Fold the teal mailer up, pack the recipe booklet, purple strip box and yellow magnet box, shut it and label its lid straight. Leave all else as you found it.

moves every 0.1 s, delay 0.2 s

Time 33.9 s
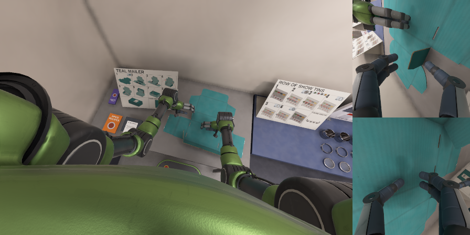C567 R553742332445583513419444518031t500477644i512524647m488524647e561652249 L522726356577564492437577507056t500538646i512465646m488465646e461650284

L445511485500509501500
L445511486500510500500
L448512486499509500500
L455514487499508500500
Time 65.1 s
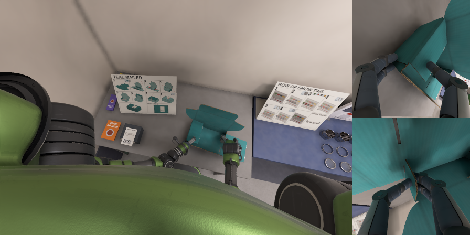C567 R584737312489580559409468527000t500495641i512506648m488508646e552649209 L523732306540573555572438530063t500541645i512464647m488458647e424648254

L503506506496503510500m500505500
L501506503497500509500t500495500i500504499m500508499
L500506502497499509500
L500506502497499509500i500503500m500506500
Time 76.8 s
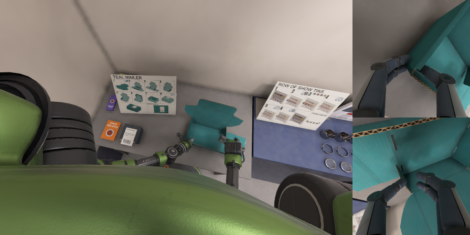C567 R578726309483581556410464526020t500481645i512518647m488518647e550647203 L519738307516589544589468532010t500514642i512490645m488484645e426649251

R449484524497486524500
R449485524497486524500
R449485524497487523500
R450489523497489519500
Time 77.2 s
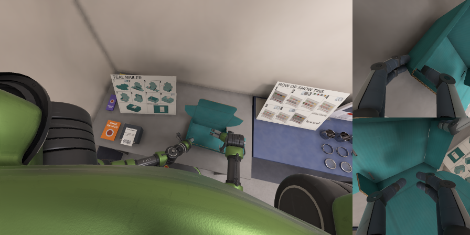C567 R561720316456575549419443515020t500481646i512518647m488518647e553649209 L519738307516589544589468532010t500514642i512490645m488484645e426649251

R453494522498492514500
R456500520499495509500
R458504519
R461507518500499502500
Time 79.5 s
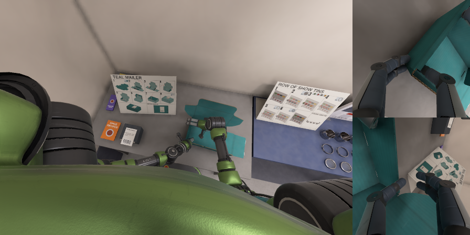C567 R524721332428561533436423502021t500481646i512518647m488518647e559653230 L519738307516589544589468532010t500514642i512490644m488484645e426649251

R503514497 Lt500485493i500513495m500516493
R503515497t500492503 Lt500488495i500510496m500513494
R502516496t500488505 Lt500486494i500512495m500515493
R501513496t500483507 Lt500482491i500515493m500518491
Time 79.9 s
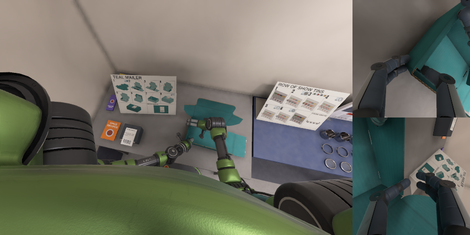C567 R525724333427561532436423500010t500492641i512518647m488518647e559653232 L519738307516588544589468532009t500513642i512490645m488485645e426649251

R500511496t500477508 Lt500480489i500517492m500520490
Rt500472509 Lt500480490
Rt500468510 Lt500479490i500519492m500522490
Rt500464510
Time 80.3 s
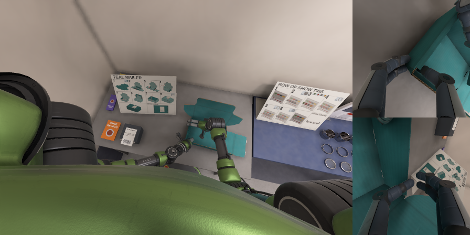C567 R525726333427561532436423500004t500498639i512518647m488518647e559653233 L519738307516588544589468532007t500512642i512491644m488486644e426649251

Rt500461510
R499511496t500458509 Li500519491
R500513496t500455509 Lt500480489
R500515496t500453509
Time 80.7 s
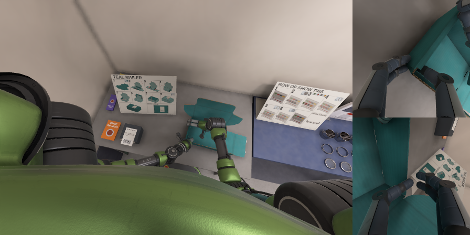C567 R525725333427560532436423500005t500496640i512518647m488518647e559653233 L519738308516588544589468532005t500511642i512491645m488486644e426649252

R500517496
hold
R499517496
hold
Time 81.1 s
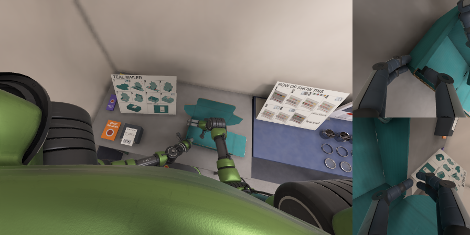C567 R526725334427560533436423500005t500496640i512518647m488518647e559653234 L519739308515588544589468532004t500511642i512492645m488487644e427649252

Rt500452509
hold
hold
R499517496
R499519496
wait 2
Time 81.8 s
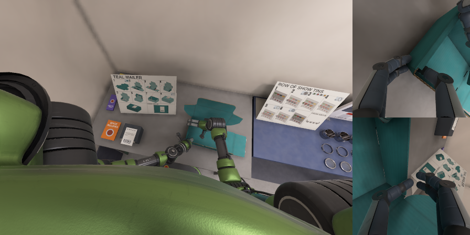C567 R526726334427560533436423500005t500496640i512518647m488518647e559653234 L519739308515588544589468532003t500510642i512493645m488488644e427649252

Rt500451509
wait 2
R498518496
R498519496
hold
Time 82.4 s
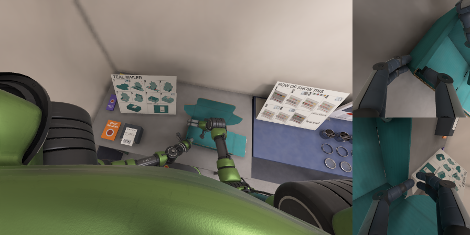C567 R526726334427560533436423500003t500498638i512518647m488518647e559653234 L519739308515588544589468532003t500510642i512493644m488488644e427649252

hold
hold
R499519495
R499520495
hold
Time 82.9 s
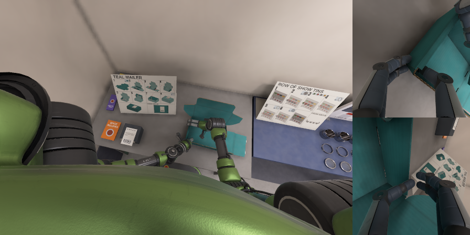C567 R526726334427560533436423500002t500499638i512518647m488518647e559653235 L519739308515588544589468532003t500510642i512493645m488488644e427649252

hold
hold
L502499501
L502500501
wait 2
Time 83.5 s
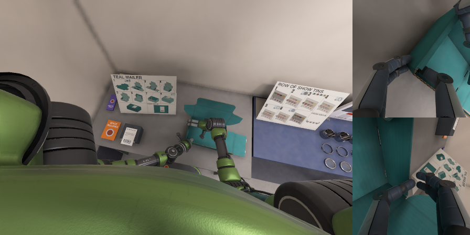C567 R526727334427560533436423500001t500500637i512518647m488518647e559653235 L519739308515588544589468532002t500510642i512493644m488488644e427649252

hold
L502502501
L502503501
hold
hold
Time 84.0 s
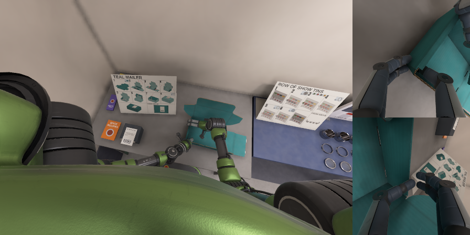C567 R526727334427560533436423500001t500500637i512518647m488518647e559653235 L519739308516588544589468532002t500510642i512493644m488488644e427649252

hold
L503504501
L503505501
hold
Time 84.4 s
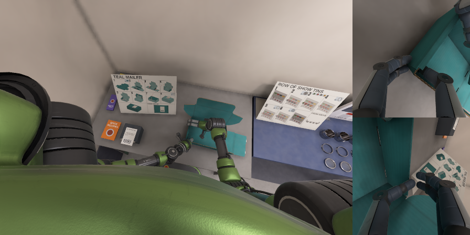C567 R526727334427560533436423500001t500500637i512518647m488518647e559653235 L519739308516588545589468532002t500510642i512493644m488488644e427649253

Lt500480488i500517491m500516493
L503505501
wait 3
L503504503t500485492i500513494m500512495
L503503504t500489495i500509496m500509497
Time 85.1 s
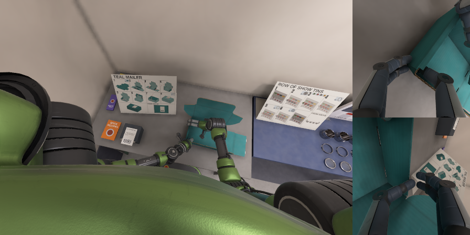C567 R526727335427560533436423500001t500500637i512518647m488518647e559653235 L519739308515588545589468532002t500510641i512494644m488488643e427649253

L503502505t500492497i500507497m500507498
L504501507t500494498i500506498m500505499
L504500508t500495498i500505498m500504499
L504499509t500496499i500505498
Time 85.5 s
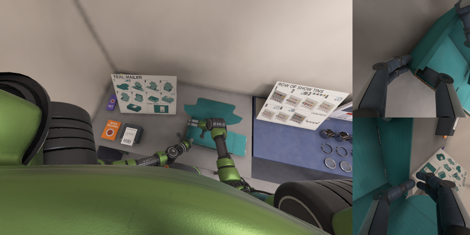C567 R526727335427560533436423500002t500500637i512518647m488518647e559653236 L519739309516588544589468532003t500510642i512493644m488488644e427649253

Lt500498499i500505498
Lt500499500
hold
Lt500500501
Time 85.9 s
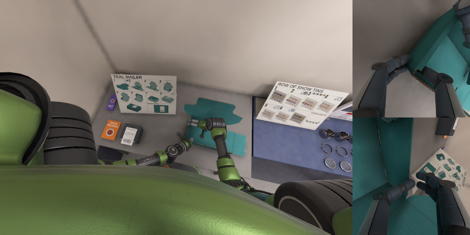C567 R526727335427560533436423499002t500499637i512518647m488518647e559653236 L519739309516589544589468532004t500510641i512491644m488486644e428649253

Lm500505498
Li500505499m500505499
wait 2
R499519495 L502501506t500492496i500511495m500512496
R501519495 L502501505t500483490i500519491m500519492
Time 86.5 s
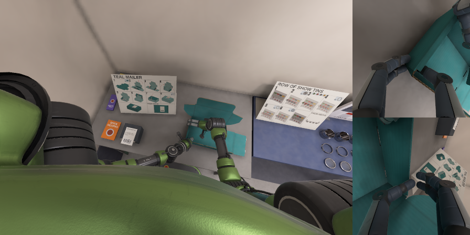C567 R526727335427560533436423500002t500499637i512518647m488518647e559653236 L519739310516589544589468533006t500510643i512490645m488485645e428649253

Lt500481488i500521489m500522490
R500519495 Lt500479488i500522490m500523490
R501519494 L502502505t500480488i500521490
R502519494 L502504505
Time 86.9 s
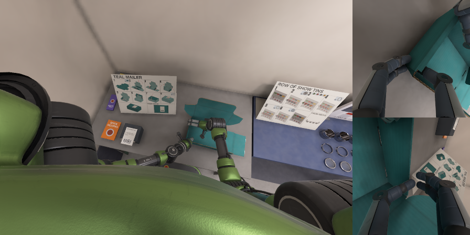C567 R526727335427560533436423500001t500500637i512518647m488518647e559653236 L520739309516588544589468532003t500509642i512492644m488486644e428649253

R503519494 L502507505
R503518494 L502508505
Lt500479488i500520490m500521492
hold
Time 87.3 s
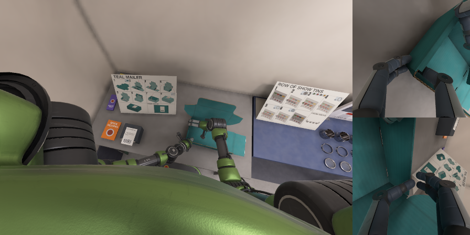C567 R527727335427560533437423499002t500499637i512518647m488518647e559653236 L520739309516588544589468532003t500510642i512493644m488487644e428649253

hold
R502520494
R504522493
R506523492
R505518497t500474505i500499500
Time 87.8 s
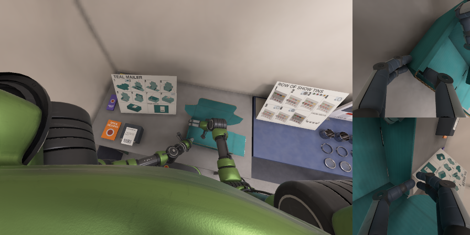C567 R528727335427560533437423499002t500499637i512518647m488518647e560653236 L520739309516588545589468532003t500510642i512494644m488487644e428649253

R506512497t500516498i500491498
R506512497t500526497i500487498m500492498
Rt500521497i500484497m500490498
Rt500511498i500480496m500487497
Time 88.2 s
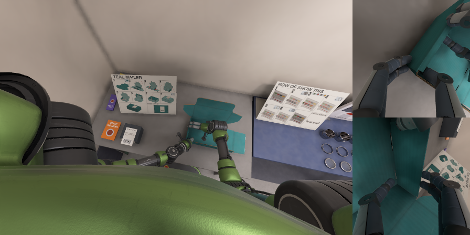C567 R530732332427560532437423500051t500459649i512529648m488525648e559653235 L520739309516588544589468532002t500510642i512494644m488488644e428649252

Ri500477495m500485497
Ri500475494m500483496
Ri500472494m500481496
Ri500470492m500480495
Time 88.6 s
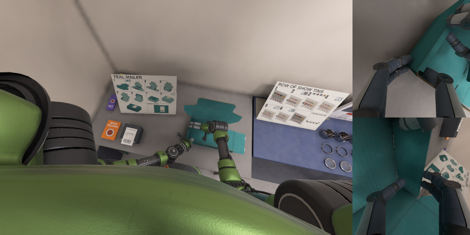C567 R531732332426560532437422500032t500480646i512531649m488527648e559653235 L520739309516588545589468532002t500510642i512494644m488488644e428649253

Ri500468491m500478494
Ri500467490m500478494
R503512497i500466489m500477493
R503515497i500465488m500477493
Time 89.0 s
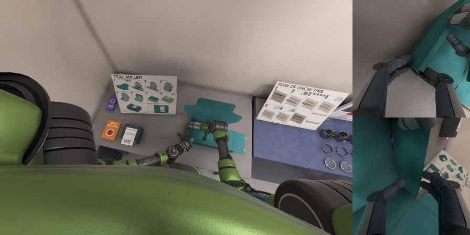C567 R530732332426559532437422500030t500481646i512529649m488525648e560653235 L520739309516588545589468532002t500510642i512494644m488488644e429649253

R504518497i500464487m500476492
R504520497i500462486m500475492
R504521497i500460485m500474491
R504521497i500458484m500472491
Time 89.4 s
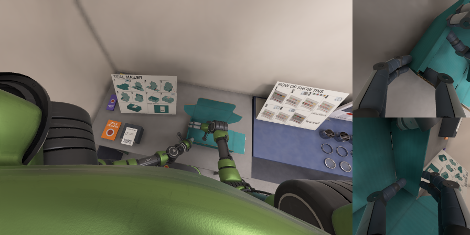C567 R530732333426559533438422499029t500481646i512528648m488524648e560653236 L520739309516588545589468532002t500510642i512494644m488488644e429650253

Ri500456482m500470490
Ri500454481m500469489
Ri500453480m500468488
Rm500467488
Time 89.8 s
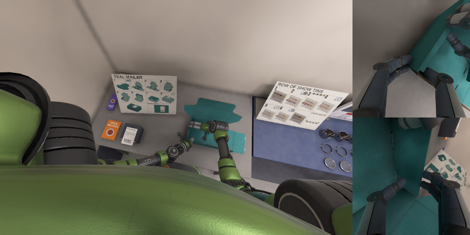C567 R531732333425558533439421499030t500481646i512530649m488525648e560653237 L520739310516588545589468532002t500511642i512494644m488488644e429650254

Ri500453479m500466487
Ri500453478m500465486
R503518496m500464486
R503513496i500453478m500463485
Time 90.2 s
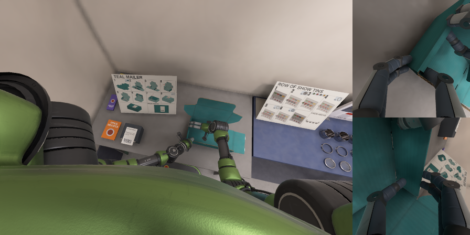C567 R531732333425557533439421499030t500481646i512530648m488525648e560653237 L520739310516588545589468532002t500511642i512494644m488489644e429650254

R503507496m500463485
R503502497m500463484
R504500497
R503503496m500475488
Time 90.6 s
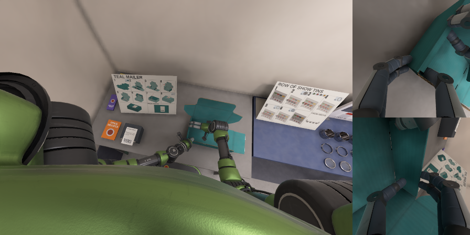C567 R530731333425558533438421499025t500481646i512524647m488520647e560653236 L521739310516588545589468532002t500511642i512494644m488489644e429650253

R505506496i500470484m500481491
R507508496i500473485m500485492
R508510495t500503499i500475486m500488494
R508513496t500504499i500476488m500491496 L499506503
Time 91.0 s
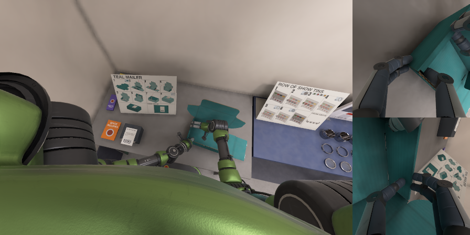C567 R530728332427560532437423500011t500479646i512509643m488504642e559653233 L520739309516588545589468531002t500511642i512495644m488489644e429650252

R507517496i500477489m500493497
R506520496i500478489m500495497
R505522497i500477489m500495498
R504524497t500499500i500475489m500495498
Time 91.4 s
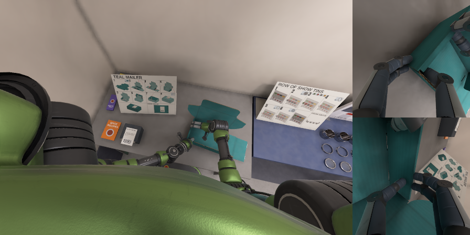C567 R531729332427560533437423500012t500481646i512513645m488507643e560653234 L521740309516588545589468531002t500511642i512495644m488489644e429650253

R503524497i500473489m500493499
R501523496m500492499
Ri500468487
hold
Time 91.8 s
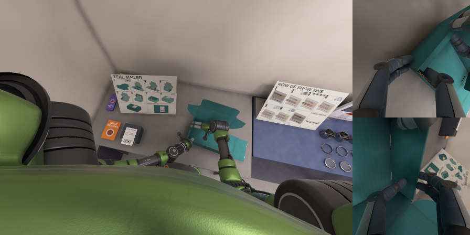C567 R531731333426559533437422499021t500481645i512522647m488517645e559653236 L520740310516588545589468531002t500511642i512495644m488489644e429650253

Ri500470487
Rt500501501i500470487m500491498
Rm500492498
hold
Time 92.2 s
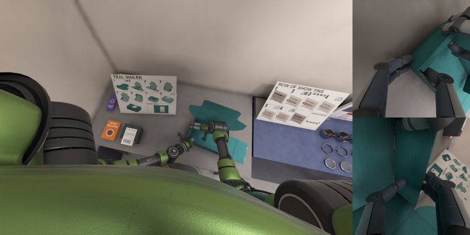C567 R531734332428561532435424501020t500480645i512519647m488516646e559653235 L520739309516588545589468531002t500511642i512495644m488489644e429650252

R502507497t500495501i500476488m500500498
R502505497t500491501i500479489m500503498 L499506501
R502503498500499501500t500490501i500481490m500505499 L499506500
R503499498t500492500i500484491m500507500
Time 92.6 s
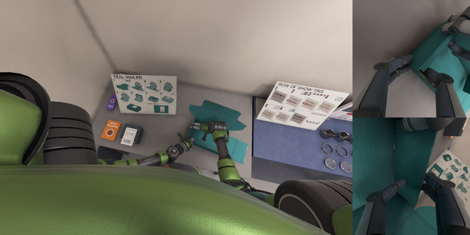C567 R531735332428562532435424501021t500479645i512518646m488516646e559653235 L521739309516588545589468531002t500511642i512495644m488489644e429650252

R502498498500500500500i500487493m500508501 L498506500
R502498498i500489494m500506501
R502495498t500499500i500492496
R502483498i500495497
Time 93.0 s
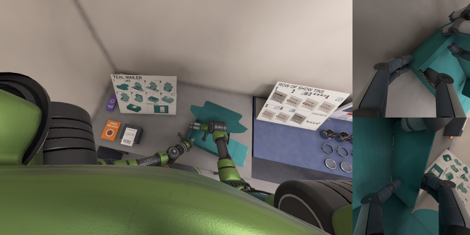C567 R530734331429562532435424502032t500470646i512514643m488523646e559653234 L521739308516588545589468531002t500511642i512495644m488489644e428649252

R502469497t500502500i500498498
R502459497t500503500i500500499
R505456496501500500500t500502499i500500501m500499500
R512457495500502498500t500502500i500512504m500501500
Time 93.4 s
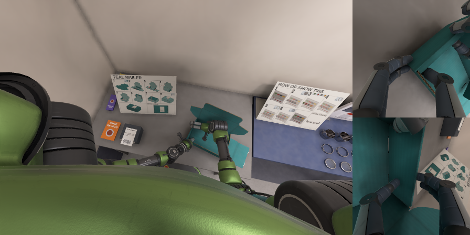C567 R530728330429562532435424502034t500468646i512513643m488525646e559653232 L520739308516588545589467531001t500511642i512495644m488491644e428649252

R524461493499505494500t500503500i500512504
R538468490498509490500i500510502
R546477487498511487500i500505501
R543486488498510488500
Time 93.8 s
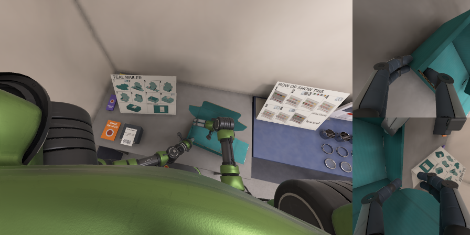C567 R536713328433566535431428505035t500472645i512522646m488526646e558652225 L520739308516588545589468532001t500511642i512495644m488491644e428649252

R536493490498508490500
R532497490498507491500
R536500487498509490500
R546503481497511487500
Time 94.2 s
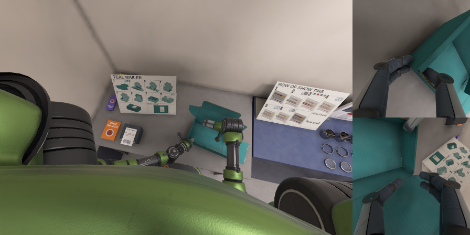C567 R551708325447575540423438515035t500473645i512525646m488526646e557652220 L520739309516588545589468532001t500511642i512495644m488491644e428649252

R556509475497514484500
R562517470496516481500
R559523468496516481500
R549526471496513484500
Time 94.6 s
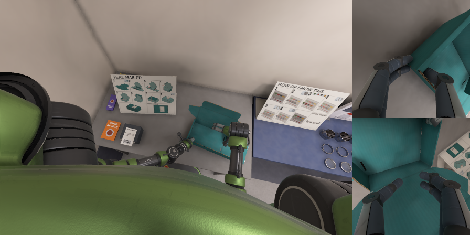C567 R568710318465583544417451528035t500473645i512525646m488526646e555651215 L520739308516588545589468532001t500511642i512495644m488491644e428649252

R536525477497509488500
R520517487498506493500
hold
hold
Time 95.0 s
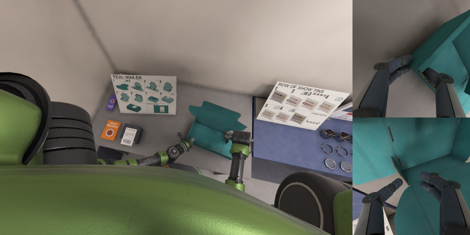C567 R585718308487589544415467541035t500473645i512525646m488526646e551650211 L520739309516588545589468532001t500511642i512495644m488491644e428650252

hold
hold
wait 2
R500501502
hold
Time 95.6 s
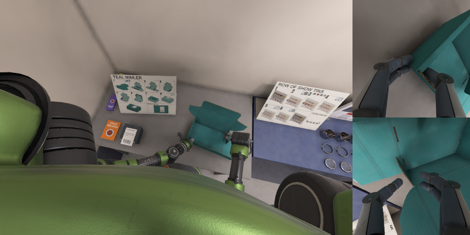C567 R586719308489589543415469543035t500473645i512525646m488526646e551649211 L520739309516588545589468532001t500511642i512495644m488491644e428650252

hold
hold
R503512502t500502500i500499500m500499500
R505524504500499500500t500505500i500495500m500496500
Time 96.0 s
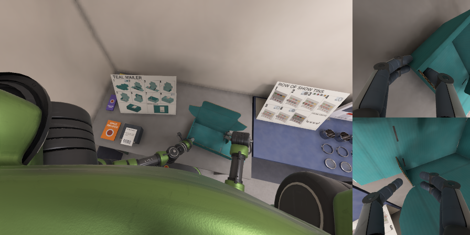C567 R586720308489589543415469543035t500473645i512525646m488526646e551650211 L520739309516588545589468532001t500511642i512495644m488491644e428650252

R506532506
R505531506t500505500i500495500m500496500
R502524505t500505500i500495500m500496500
R499515505t500505500i500495500m500496500
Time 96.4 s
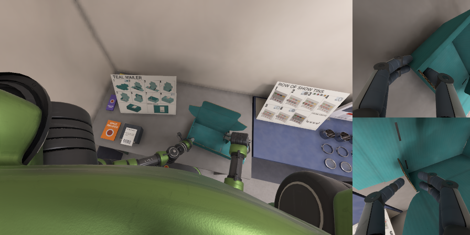C567 R588728309489589543415469543028t500478645i512521646m488523646e551650214 L520739309516588545589467532001t500511642i512495644m488491644e428649252

R496508505t500505500i500495500m500496500
R495505504t500505500i500495500m500496500
Rt500505500i500495500m500496500
R498501502t500505500i500495500m500496500
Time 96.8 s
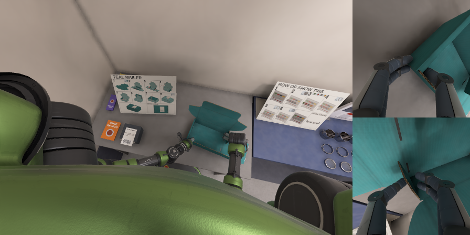C567 R587733311489589543415469542017t500483645i512516646m488519646e553651217 L520739308516588545589468532001t500511642i512495644m488491644e428649252

R499500501t500505500i500495500m500496500
Rt500505500i500495500m500496500
Rt500505500i500495500m500496500
Rt500505500i500495500m500496500
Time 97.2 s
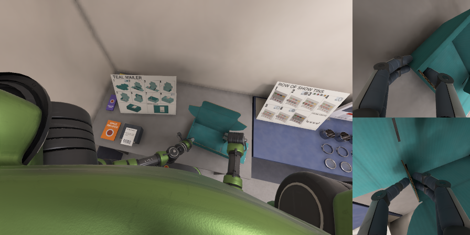C567 R587733312489589543415469543007t500489646i512510647m488514646e553651217 L520739309516588545589468532001t500511642i512494644m488491644e428650252

R500503499502500499500t500501500i500496500m500496500
R499505498504500498500t500507497i500495498m500496499
R498507496506500498500t500518490i500487493m500487494
R498507496506500497500t500528481i500479488m500479489
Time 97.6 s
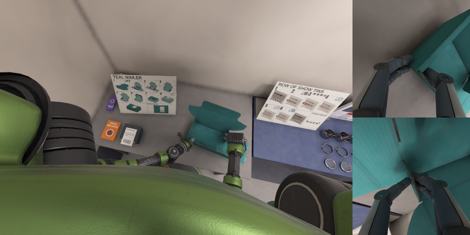C567 R587734311490589544415469542001t500491646i512507647m488512647e553651217 L520739308516588545589468532001t500511642i512495644m488491644e428649252

R498508495506500497500t500529480i500477486m500477488
R498508496506500498500i500476486
Rt500526483i500475486
R499504498502500499500
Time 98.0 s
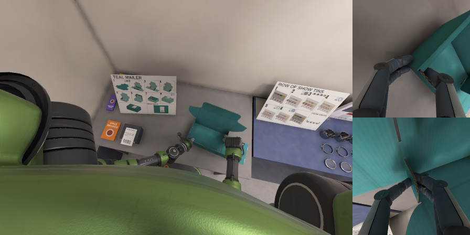C567 R586736311493586551414469540000t500495644i512507646m488510646e552650213 L520740309516588544589468532001t500511642i512495644m488491644e428650252

hold
hold
hold
L497507499501499502500
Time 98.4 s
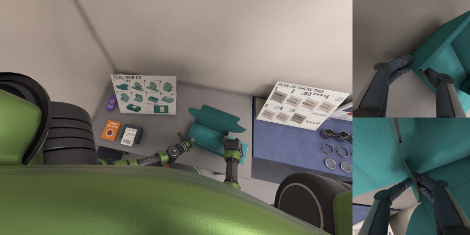C567 R586737310493584553413469539000t500495644i512507646m488510646e552650212 L520740309516588544589468532001t500511642i512495644m488491644e428650252

R500503499 L498508499502499504500
R500504500 L498509499502500506500
R500504500 L497510499502500506500
L497510499
L497510499501500503500
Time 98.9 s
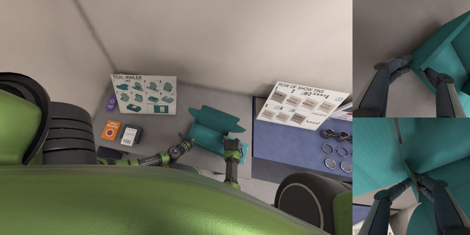C567 R586737310494584554413469539000t500495644i512507646m488510646e552650212 L521740309513588546590471532001t500511642i512495644m488492643e429650253

hold
hold
hold
L497511499501500503500
